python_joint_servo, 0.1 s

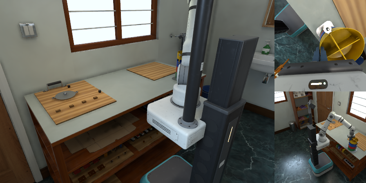R joints 53 18 105 0 57 65, 358 -392 212, 1 -1 -100, 88 -47 1, 3. Torso joints 484. Base. Camera -453 713 541, 72 -54 -43, -60 -80 -1
arm.servo_j([0.921, 0.311, 1.829, 0.000, 0.993, 1.138])
arm.gripper.move(0.003)
torso.move(0.484)
base.move(0.000, 0.000, 0.000)

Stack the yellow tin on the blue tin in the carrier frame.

arm.servo_j([0.921, 0.321, 1.851, 0.003, 0.955, 1.136])
arm.gripper.move(0.000)
